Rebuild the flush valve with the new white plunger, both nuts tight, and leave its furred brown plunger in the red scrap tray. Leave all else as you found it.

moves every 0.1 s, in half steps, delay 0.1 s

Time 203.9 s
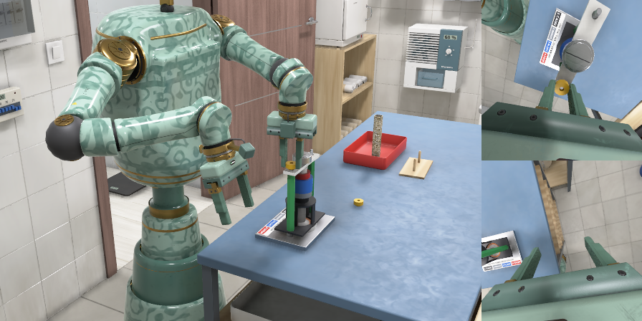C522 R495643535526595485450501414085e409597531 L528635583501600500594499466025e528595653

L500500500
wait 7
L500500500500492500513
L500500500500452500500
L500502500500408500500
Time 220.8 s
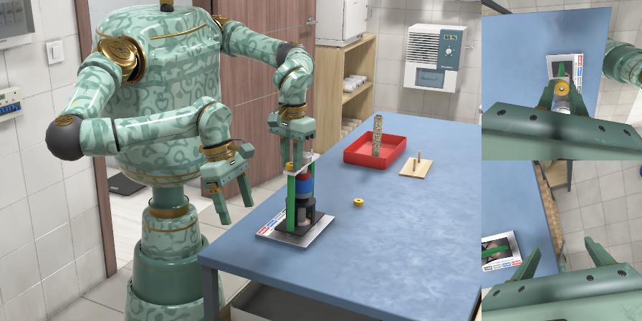C522 R495643535526595485450501414085e409597532 L528636583501600499439501579027e532585655

L500500500499620498500
L500500500499620498500
L500500500500618500500
L500500500500618500500
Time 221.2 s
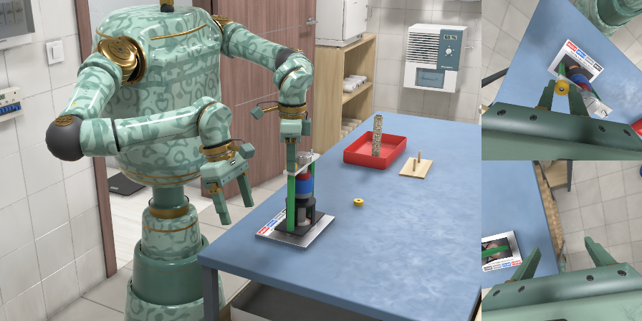C522 R495643535526595485450501414085e409597531 L528636583501600499524501597027e531588654

L500500500500618500500
L500500500500618500500
L500500500500618500500
L500500500500618500500
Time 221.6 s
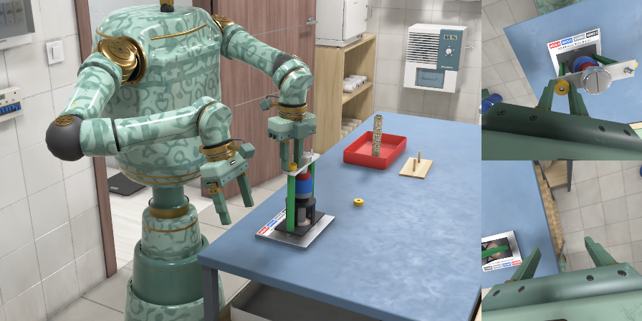C522 R495643535526595485450501414085e409597531 L528636583500600500590500543027e529592654

L500500500500620500500
L500500500500592500500
L500500500500544500500
L500500500500512500500
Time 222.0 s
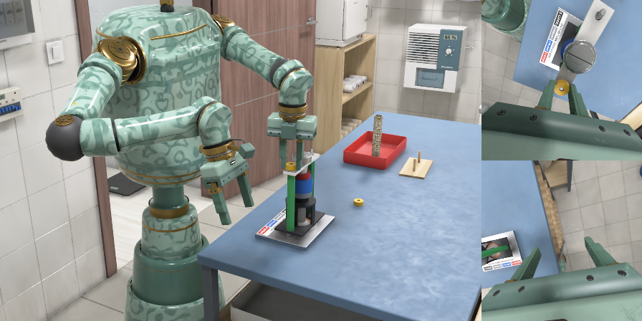C522 R495643535526595485450501414085e409597531 L528636583500600500593500464027e527596653

hold
hold
L500500500500450500511
L500500500500400500500
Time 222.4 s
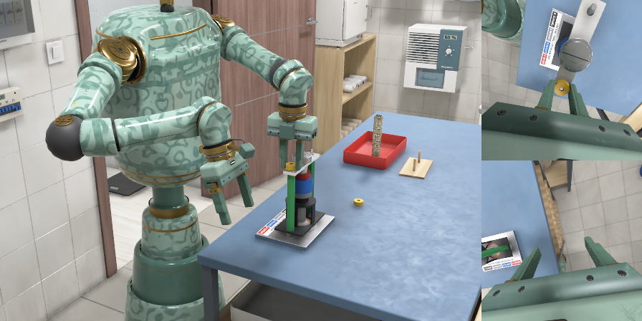C522 R495643535526595485450501414085e409597531 L528636583500600500591500459027e527596653

L500500500500382500500
L498498501500382500500
L498498501500382500500
L498498501500382500500
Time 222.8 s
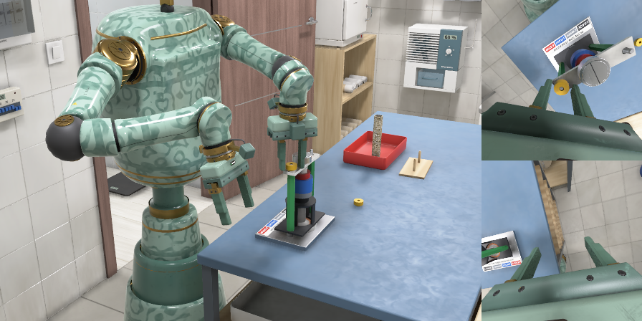C522 R495643535526595485450501414085e409597531 L528636583500600500593500537038e529593654

L500498500500382500500
L501498502500382500500
L501500502500382500500
L499500503500382500500
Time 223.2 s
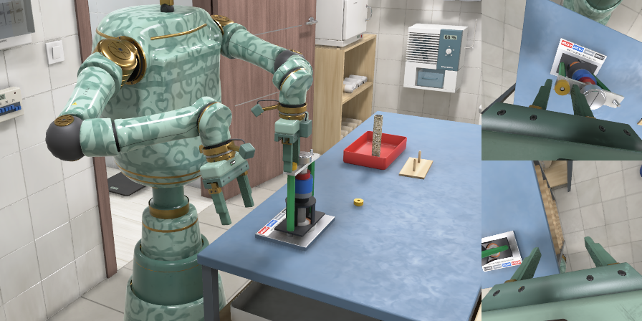C522 R495643535526595485450501414085e409597531 L528636583501600500530500595038e531589654

L498498501500382500500
L500498500500382500500
L501500502500382500500
L501498502500382500500
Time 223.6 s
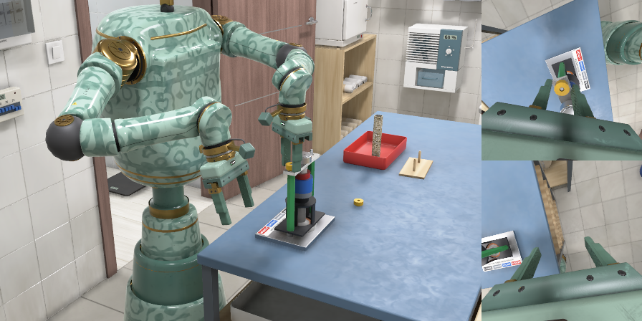C522 R495643535526595485450501414085e409597531 L528636583501600500445501583038e532584655

L498498501500382500500
L498498501500382500500
L500498500500382500500
L501500502498382501500
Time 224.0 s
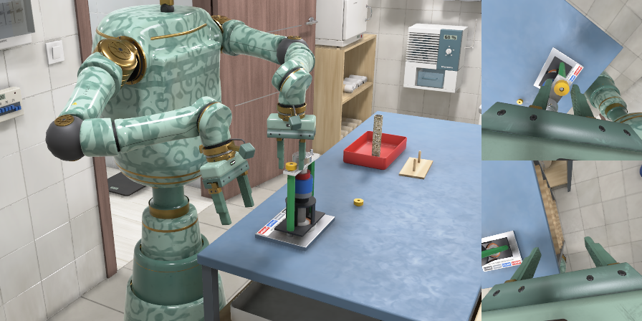C522 R495643535526595485450501414085e409597531 L528636583501600500400501510038e532579654

L499500503498382501500
L499498503500382500500
L498498501501382502500
L500498500500382500500e492466496
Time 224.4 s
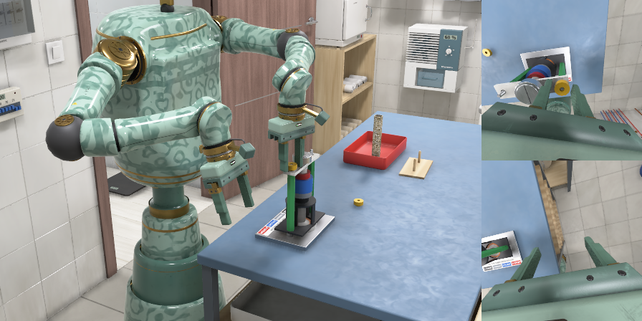C522 R495643535526595485450501414085e409597531 L528636583501600500430501429038e532574654

L500498500500382500500
L500498500498382501500
L499500503498382501500
L499498503500390500500
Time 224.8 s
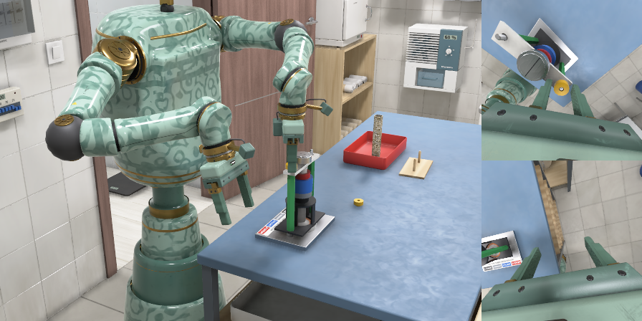C522 R495643535526595485450501414085e409597532 L528636583500600500511500401038e531568653

L498498501500432500500
L498500501500476500500
L501500502500496500500
hold
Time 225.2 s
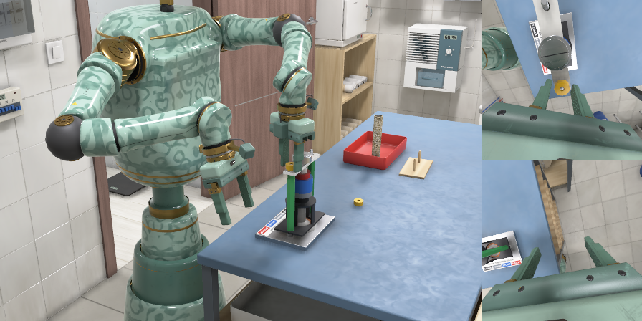C522 R495643535526595485450501414085e409597532 L527636583500600500560500420038e530565653

L500498500500508500462
L500498500500548500500
L498498501500590500500
L498498501500608500500
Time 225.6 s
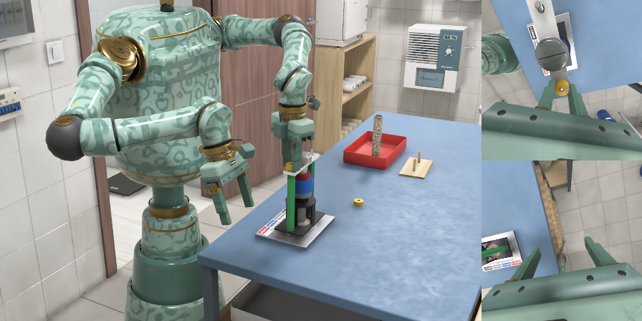C522 R495643535526595485450501414085e409597532 L528636583500600500548500412026e530566653

L498498501500612500500
L498498501500612500500e505520503
L500498500500612500500
L500498500500612500500
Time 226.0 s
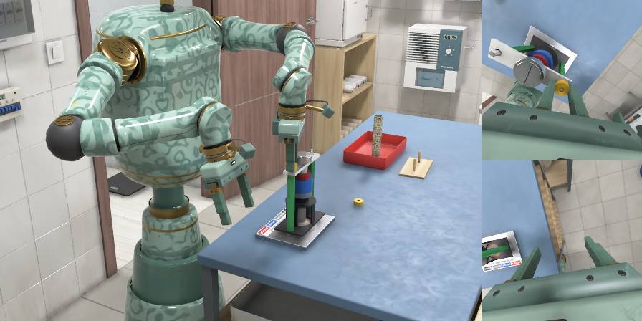C522 R495643535526595485450501414085e409597531 L528636583501600500467500405026e532571654

L501498502500612500500
L501498502500612500500
L501498502500612500500
L501498502500612500500
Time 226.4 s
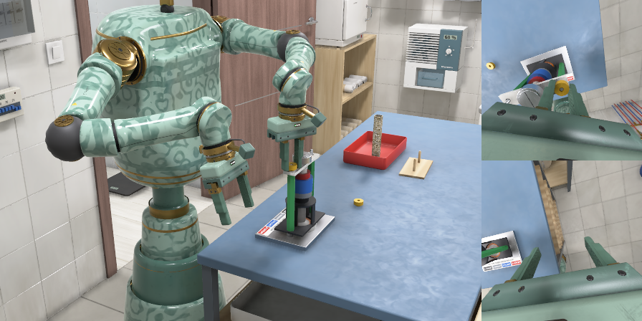C522 R495643534526595485450501414085e409597531 L528636583501600500408501461026e533577654

L501498502500612500500
L501498502499612498500
L501498502499612498500
L501498502499612498500
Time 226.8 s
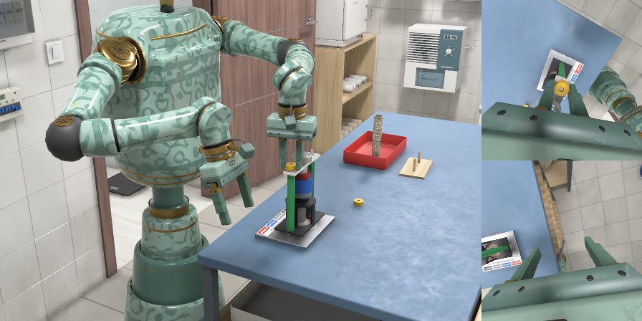C522 R495643534526595485450501414085e409597531 L527636583500600499410501543026e533582655

L500498500499612498500
L500498500499612498500
L502498499499612498500
L502498499499612498500
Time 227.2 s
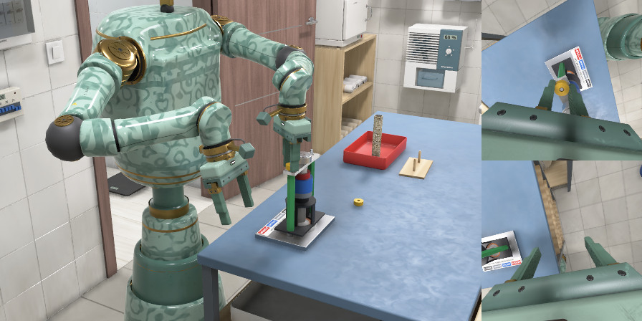C522 R495643535526595485450501414085e409597531 L527636583500600499472501596026e532587655

L502498499499612498500
L502498499500612500500
L500498500500612500500
L500498500498612501500
